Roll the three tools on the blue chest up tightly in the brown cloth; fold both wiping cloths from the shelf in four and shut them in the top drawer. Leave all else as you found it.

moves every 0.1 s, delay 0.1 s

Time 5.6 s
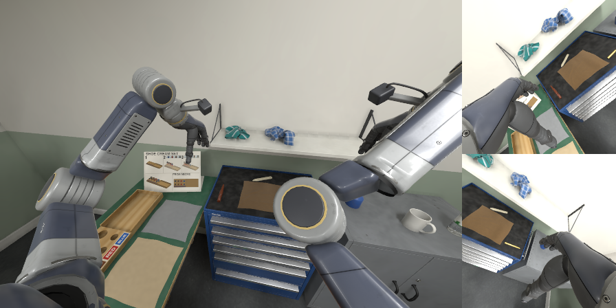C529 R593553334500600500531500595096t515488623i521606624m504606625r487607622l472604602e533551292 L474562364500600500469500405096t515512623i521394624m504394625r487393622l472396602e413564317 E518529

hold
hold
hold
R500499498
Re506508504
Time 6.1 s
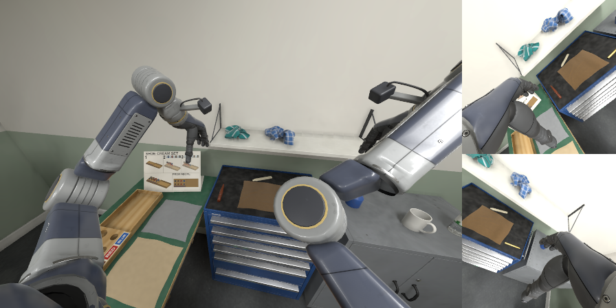C529 R592553334500600500531500595096t515488623i521606624m504606625r487607622l472604602e533551292 L473562364500600500469500405096t515512623i521394624m504394625r487393622l472396602e413564317 E518529

Re513514507 Le502502503
Re512512506
hold
hold
hold
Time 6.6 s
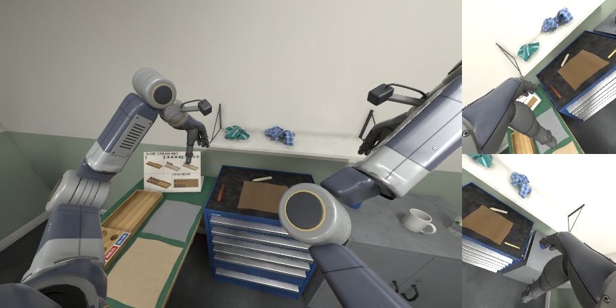C529 R592553334500600500531500595096t515488623i521606624m504606625r487607622l472604602e536556294 L473563364500600500469500405096t515512623i521394624m504394625r487393622l472396602e413565317 E518529

hold
B503500501
B509499502
B516498504
B523498506
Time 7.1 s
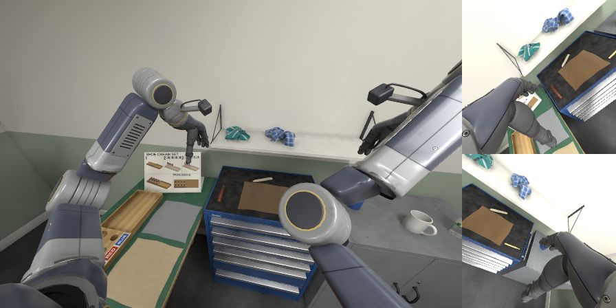C529 R593553335500600500531500595096t515488623i521606624m504606625r487607622l472604602e538556295 L474562365500600500469500405096t515512623i521394624m504394625r487393622l472396602e415565319 E518529

B530497508
B537497509
B542497510
B545496511
B547496512
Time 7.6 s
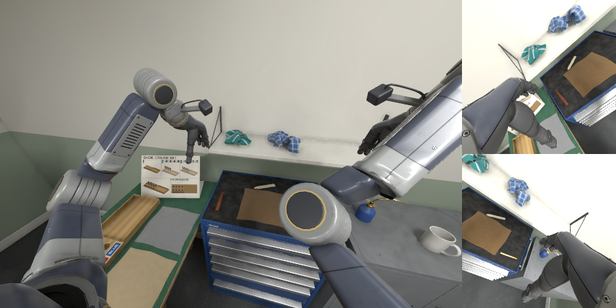C529 R593553335500600500531500595096t515488623i521606624m504606625r487607622l472604602e537556294 L474563365500600500469500405096t515512623i521394624m504394625r487393622l472396602e414565317 E518529

B549496512
B550496512
B549496513
B547496512
B544496511
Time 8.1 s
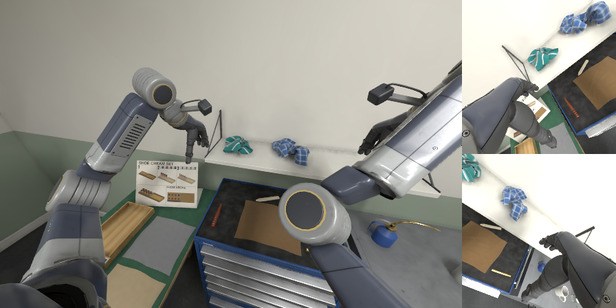C530 R592553334500600500531500595096t515488623i521606624m504606625r487607622l472604602e536556293 L473563364500600500469500405096t515512623i521394624m504394625r487393622l472396602e413565317 E518529

B540496510
B534497508
B528498507
B521498505
B513498504
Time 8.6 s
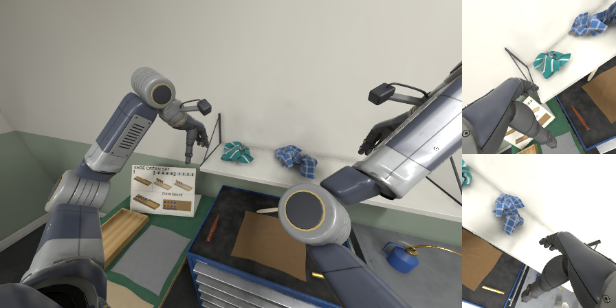C530 R592553334500600500531500595096t515488623i521606624m504606625r487607622l472604602e536556293 L473563363500600500469500405096t515512623i521394624m504394625r487393622l472396602e413565316 E518529

B506499502
hold
hold
hold
hold
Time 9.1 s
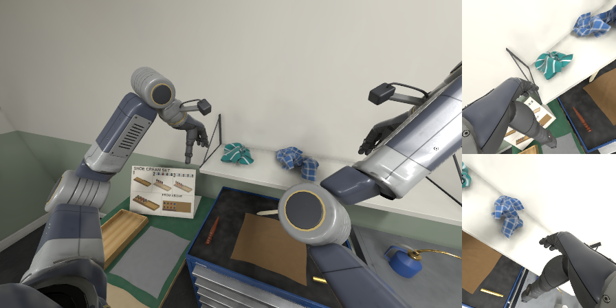C529 R592553334500600500531500595096t515488623i521606624m504606625r487607622l472604602e537556294 L473562364500600500469500405096t515512623i521394624m504394625r487393622l472396602e414565318 E518529

hold
E495505
L501499498 E475523
E449547
E432562
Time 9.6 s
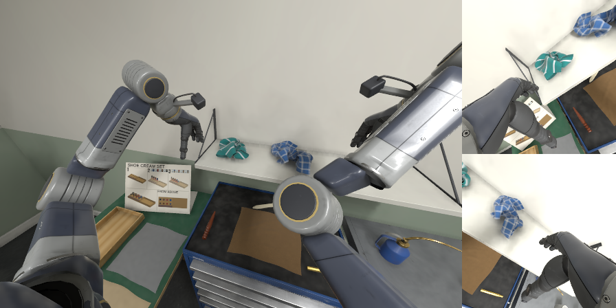C534 R582551342500600500522500597096t515488623i521606624m504606625r487607622l472604602e530554297 L461561361500600500478500403096t515512623i521394624m504394625r487393622l472396602e406563309 E513534

E436558
E459537
hold
hold
hold
